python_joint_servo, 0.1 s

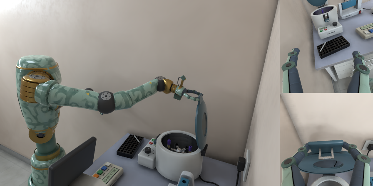R joints 79 23 -53 49 -14 -66 161, 655 -323 368, 69 -70 -17, -71 -70 0, 51, tips 0 -32 97, 0 30 96. L joints -2 46 -21 134 -128 35 -121, 336 70 187, 58 -73 -36, -81 -50 -30, 83, tips 0 50 96, 0 -49 97. Torso joints 401. Camera 224 -935 628, 27 91 -33, 96 -28 1
right.servo_j([1.382, 0.404, -0.927, 0.847, -0.248, -1.154, 2.813])
right.gripper.move(0.051)
right.move_thumb(0.000, -0.032, 0.097)
right.move_index(0.000, 0.030, 0.096)
left.servo_j([-0.032, 0.803, -0.363, 2.346, -2.230, 0.613, -2.105])
left.gripper.move(0.083)
left.move_thumb(0.000, 0.050, 0.096)
left.move_index(0.000, -0.049, 0.097)
torso.move(0.401)

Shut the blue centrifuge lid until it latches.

right.servo_j([1.341, 0.436, -0.926, 0.991, -0.223, -1.259, 2.805])
right.gripper.move(0.035)
right.move_thumb(0.000, -0.002, 0.089)
right.move_index(0.000, -0.011, 0.079)
left.servo_j([-0.031, 0.803, -0.362, 2.346, -2.230, 0.614, -2.104])
